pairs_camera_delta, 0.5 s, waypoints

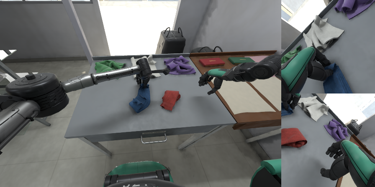R 329 -28 503, -1 64 77, -27 -74 61, 45, tips 15 17 124, 21 76 125, 4 76 125, -13 77 121, -28 79 109. L 28 -53 627, -1 66 75, -2 75 -66, 1, tips 14 -35 125, 19 -52 126, 5 -50 126, -13 -47 122, -28 -49 109. Base. Head -5 42. Camera 1267, 1 -63 -77

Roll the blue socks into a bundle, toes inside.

R: position x=+0 y=-1 z=+1 rotation rx=-0.1 ry=+0.0 rz=+0.0 thumb thumb_x=+0 thumb_y=+0 thumb_z=+0 index index_x=+0 index_y=+0 index_z=+0 middle middle_x=+0 middle_y=+0 middle_z=+0 ring ring_x=+0 ring_y=+0 ring_z=+0 little little_x=+0 little_y=+0 little_z=-1 | L: position x=+0 y=-8 z=-10 rotation rx=+1.1 ry=+0.7 rz=+0.1 grip=-1 thumb thumb_x=+4 thumb_y=-25 thumb_z=-10 index index_x=+1 index_y=+14 index_z=-6 middle middle_x=+0 middle_y=+6 middle_z=-3 ring ring_x=+0 ring_y=+0 ring_z=+0 little little_x=+0 little_y=-1 little_z=+0 | base forward=+0 left=+0 turn_left=+0.0 | head pan=-0.1 tilt=+0.1
